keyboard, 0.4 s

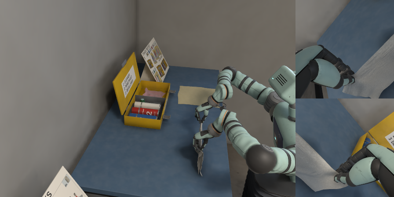R 297 804 1200, 2 100 -1, -98 2 18, 0, tips 13 32 105, 18 42 105, 4 41 105. L 254 806 976, 3 100 -1, 98 -3 -18, 0, tips 12 -33 105, 18 -41 105, 4 -41 105. Base. Camera 946, 1 49 87, 100 -2 0

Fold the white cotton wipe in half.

R> a26 f28 w5 k1 l2 L> a26 f28 w5 l3
